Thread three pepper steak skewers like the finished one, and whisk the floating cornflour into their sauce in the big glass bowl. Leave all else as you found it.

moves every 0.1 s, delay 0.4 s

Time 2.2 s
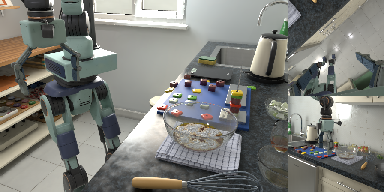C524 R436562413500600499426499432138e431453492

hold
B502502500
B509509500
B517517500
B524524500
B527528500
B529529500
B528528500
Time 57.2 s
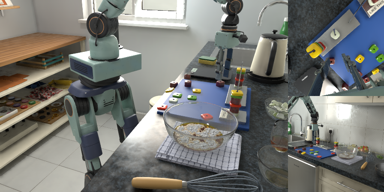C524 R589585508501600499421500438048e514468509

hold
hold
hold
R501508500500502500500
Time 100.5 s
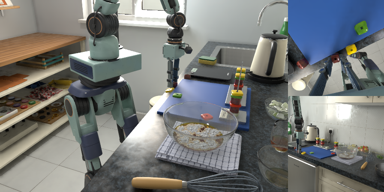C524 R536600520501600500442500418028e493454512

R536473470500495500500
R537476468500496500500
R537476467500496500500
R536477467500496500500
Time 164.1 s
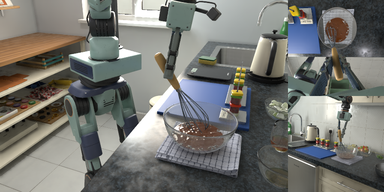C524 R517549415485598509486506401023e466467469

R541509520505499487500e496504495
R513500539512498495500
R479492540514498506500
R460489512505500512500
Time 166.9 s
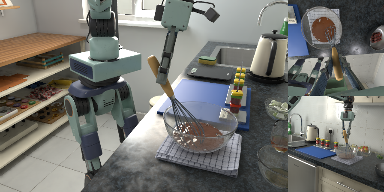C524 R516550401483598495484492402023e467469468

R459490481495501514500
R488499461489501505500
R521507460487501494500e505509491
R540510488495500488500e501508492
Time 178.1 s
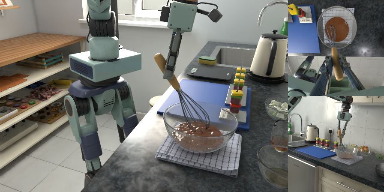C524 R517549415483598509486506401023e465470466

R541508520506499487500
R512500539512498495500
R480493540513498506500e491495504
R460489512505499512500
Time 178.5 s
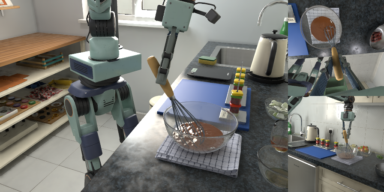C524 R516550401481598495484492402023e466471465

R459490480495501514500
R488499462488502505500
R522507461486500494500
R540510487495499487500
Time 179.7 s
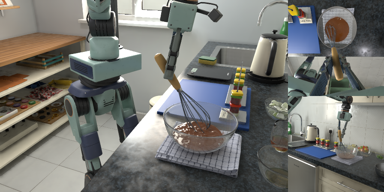C524 R517549415483598509486507401023e465470466

R540508518505499486500e497506494
R512500532510498495500e493501499
R481493530511499505500e493495504
R479493518507500506500e496495503
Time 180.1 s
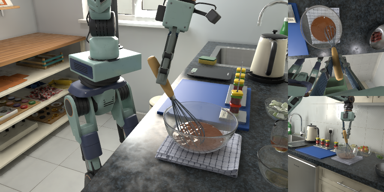C524 R516550401481598495484492402023e466470465

hold
hold
hold
hold
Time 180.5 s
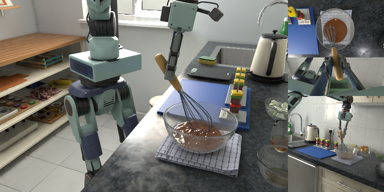C524 R518549413485599507486505401023e465470465

hold
hold
hold
hold
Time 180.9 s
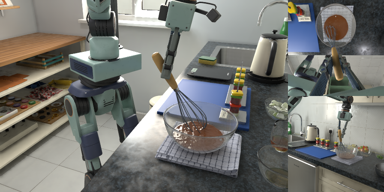C524 R517549413483598509485506401023e464470465

hold
hold
hold
hold
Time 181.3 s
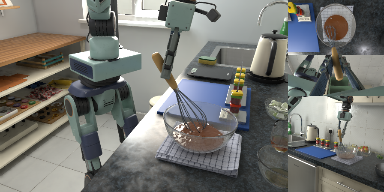C524 R517549413483598509485506401023e464470465

hold
hold
hold
hold
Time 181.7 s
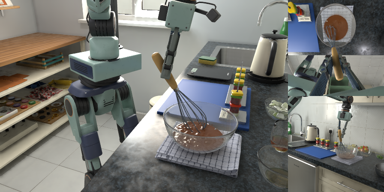C524 R517549413483598509485506401023e464470465

hold
hold
hold
hold
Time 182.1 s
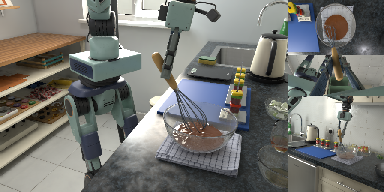C524 R517549413483598509485506401023e464470465

hold
hold
hold
hold
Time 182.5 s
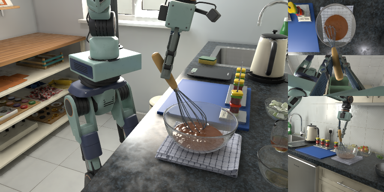C524 R517549413483598509485506401023e464470465

hold
R499483496499500501500
R499466492497500502500
R499456490496500502500
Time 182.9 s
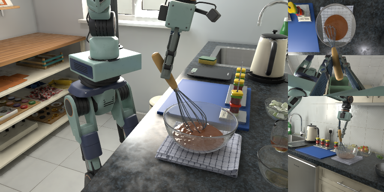C524 R517549413483598509485506401023e464470465

R498456486496500501500
R494470477497500496500
R492489469497500490500
R490506463497500485500
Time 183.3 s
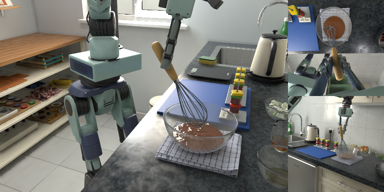C524 R517542411482598507485504401023e466469467

R490517463497500482500e468509489
R491522464497500481500
R491525465497500481500
R492529467497501481500
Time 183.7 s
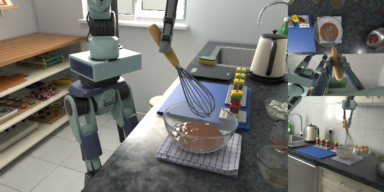C524 R514529400491600501485500401023e466469466

R493532469497501481500
R494536471497500481500
R496538473497500482500
R497542475497500482500
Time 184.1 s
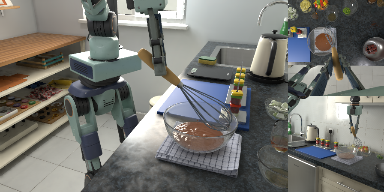C524 R510539384519598497485500401023e452474461

R497545477497500482500e465542485
R499548480497501482500e466548486
R500551483497501482500
R501552487497500484500
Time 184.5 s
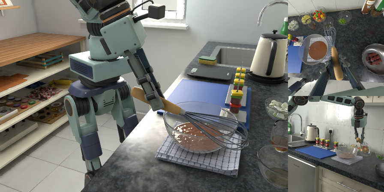C524 R507555372545589493485500401023e438485455

R501551490497500486500
R501546494498500489500
R501539497499500491500
R501530498499501494500
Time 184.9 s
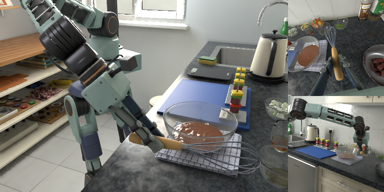C524 R507577363566574490485500401023e425505449

R500523499499501496500
R500512500500500498500
R500504500500500499528
R501501500
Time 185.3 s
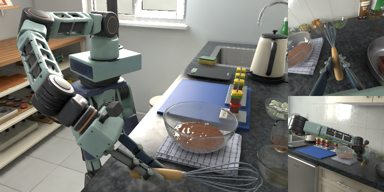C524 R507596361577562488485500401023e419526446

hold
hold
hold
hold
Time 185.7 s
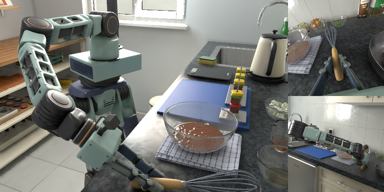C524 R507600360579560487485499401030e418533446

hold
hold
hold
hold
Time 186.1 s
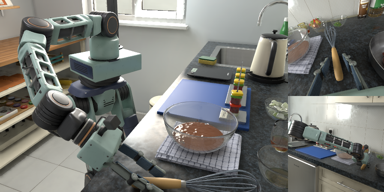C524 R507601360579560487485499401051e418533446

hold
R493485501
R485470502
R471466504
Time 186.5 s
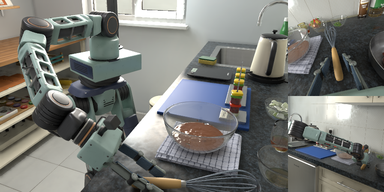C524 R507601360579560487485499401051e418533446

R461470506
R460476506
R467481505e483494512
R480489503
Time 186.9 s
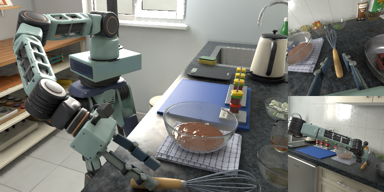C524 R503592361579560487485499401051e415529448

R490495501
hold
hold
hold
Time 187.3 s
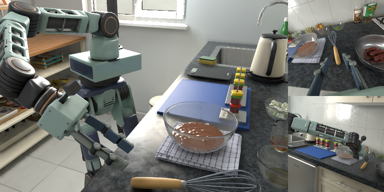C524 R487582364579560487484499401051e406522454

hold
hold
hold
hold
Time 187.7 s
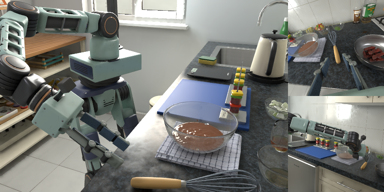C524 R485582364579560487485499401051e405522455

hold
hold
hold
hold
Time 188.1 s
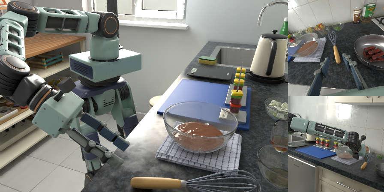C524 R485582364579560487485499401051e405522455

hold
hold
hold
hold
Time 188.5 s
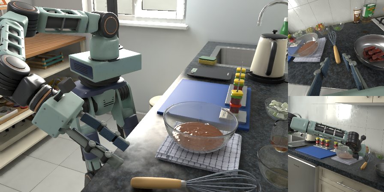C524 R485582364579560487485499401051e405522455

hold
hold
hold
hold
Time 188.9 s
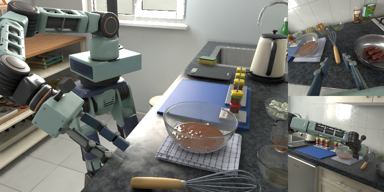C524 R485582364579560487485499401051e405522455

hold
hold
hold
hold
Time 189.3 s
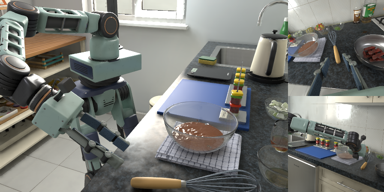C524 R485582364579560487485499401051e405522455

hold
hold
hold
hold
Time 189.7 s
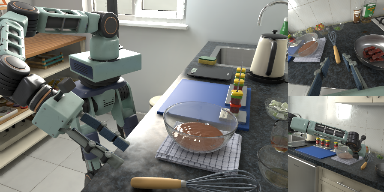C524 R485582364579560487485499401051e405522455

done
